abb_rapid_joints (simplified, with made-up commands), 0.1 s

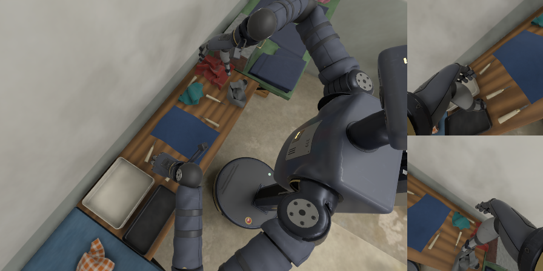R joints 102 38 -76 116 72 -97 75, 498 -104 364, 0 0 -100, 100 0 0, 96, tips 15 -12 123, 21 106 124, 4 106 125, -13 107 122, -28 104 102. L joints 58 70 -63 132 48 -74 60, 464 258 173, 0 0 -100, -100 3 0, 70, tips 15 -4 125, 21 -89 126, 4 -89 125, -12 -88 122, -28 -89 109. Torso joints 711. Base. Camera 311 347 876, 14 -35 -92, -85 -52 7
T_ROB_R: MoveAbsJ [102.4,37.9,-75.9,116.5,72.1,-97.0,75.1], v10, fine, tool0;
T_ROB_R: g_MoveTo 96.0;
T_ROB_R: Set_thumb [14.9,-12.1,123.1];
T_ROB_R: Set_index [21.1,105.7,124.2];
T_ROB_R: Set_middle [3.9,106.3,125.3];
T_ROB_R: Set_ring [-12.5,106.7,121.6];
T_ROB_R: Set_little [-28.1,104.4,102.2];
T_ROB_L: MoveAbsJ [57.7,70.4,-63.4,132.0,48.0,-74.2,60.2], v10, fine, tool0;
T_ROB_L: g_MoveTo 70.3;
T_ROB_L: Set_thumb [15.5,-3.9,124.7];
T_ROB_L: Set_index [20.8,-89.1,125.5];
T_ROB_L: Set_middle [4.2,-89.3,125.2];
T_ROB_L: Set_ring [-12.3,-88.1,121.5];
T_ROB_L: Set_little [-27.5,-89.3,109.1];
Set_torso [711.3];
Set_base [0.0,0.0,0.0];

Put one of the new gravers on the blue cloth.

T_ROB_R: MoveAbsJ [102.3,38.0,-76.0,116.6,72.0,-97.0,75.2], v10, fine, tool0;
T_ROB_L: MoveAbsJ [55.3,70.1,-67.9,129.9,42.3,-69.4,62.0], v200, fine, tool0;
T_ROB_L: g_MoveTo 62.8;
T_ROB_L: Set_thumb [15.5,-7.5,124.5];
T_ROB_L: Set_index [20.8,-85.1,125.5];
T_ROB_L: Set_middle [4.2,-84.3,125.2];
T_ROB_L: Set_ring [-12.3,-83.1,121.5];
T_ROB_L: Set_little [-27.5,-85.3,109.1];
Set_torso [712.5];
Set_base [0.1,0.0,0.0];
